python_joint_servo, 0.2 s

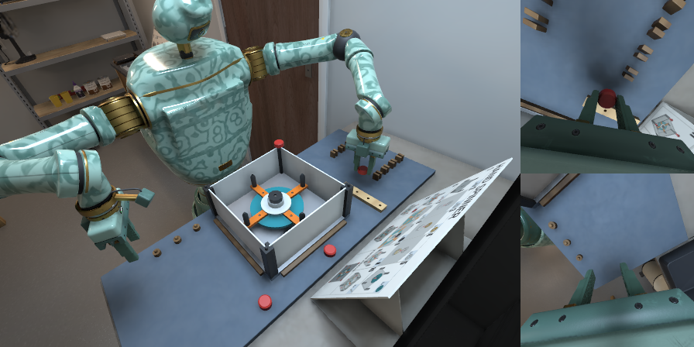R joints 128 76 -106 117 -120 118 -69, 422 -373 1000, 0 -1 -100, 94 -35 0, 46. L joints 113 46 -116 92 -107 86 -58, 544 283 880, 0 -1 -100, 97 25 0, 30. Torso joints 258. Base. Camera 893 -313 1452, -65 40 -65, 62 78 -13
right.servo_j([2.228, 1.322, -1.853, 2.041, -2.094, 2.061, -1.198])
right.gripper.move(0.046)
left.servo_j([1.971, 0.811, -2.024, 1.608, -1.867, 1.495, -1.006])
left.gripper.move(0.030)
torso.move(0.258)
base.move(0.000, 0.000, 0.000)

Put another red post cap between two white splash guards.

right.servo_j([2.227, 1.322, -1.854, 2.039, -2.094, 2.060, -1.199])
left.servo_j([2.039, 0.681, -1.982, 1.539, -1.821, 1.605, -1.006])
left.gripper.move(0.000)
